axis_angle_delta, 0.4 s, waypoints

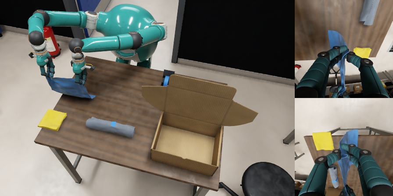R 595 -278 196, 15 2 -99, -99 0 -15, 0, tips 0 -5 145, 12 0 145, -12 5 148. L 596 -86 195, 14 -6 -99, 99 1 14, 0, tips 0 4 145, 12 0 146, -12 -4 147. Base. Camera 1321 470 1184, -58 -15 -80, -25 97 1

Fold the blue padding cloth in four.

right position: 0.1 0.0 -0.1; rotation: -0.03 -1.00 -0.09 0.1; thumb: 0.0 2.6 -1.6; index: 0.0 -1.7 -1.0; middle: 0.0 -2.5 -1.5
left position: 0.2 0.0 -0.2; rotation: 0.59 -0.79 -0.18 0.1; thumb: 0.0 -2.5 -1.6; index: 0.0 1.9 -1.1; middle: 0.0 2.2 -1.2
